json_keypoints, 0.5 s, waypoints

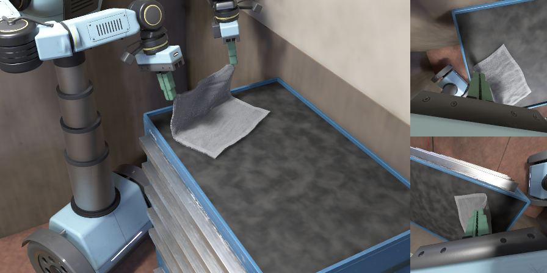R 498 -105 134, 30 0 -95, -95 -2 -30, 2. L 531 143 135, 16 5 -99, 60 -80 6, 2. Camera 1172 -936 797, -45 66 -60, 83 56 0
{"right": {"points": [461.3, -104.7, 248.3, 507.9, -104.8, 137.2, 487.2, -105.2, 130.7]}, "left": {"points": [512.4, 137.6, 253.1, 537.8, 134.2, 135.3, 524.4, 152.0, 134.0]}}

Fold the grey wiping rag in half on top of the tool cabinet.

{"right": {"points": [460.1, -104.7, 242.0, 506.9, -104.2, 130.9, 484.4, -104.4, 123.9]}, "left": {"points": [512.8, 137.7, 246.7, 536.5, 133.9, 128.6, 522.1, 152.9, 127.5]}}
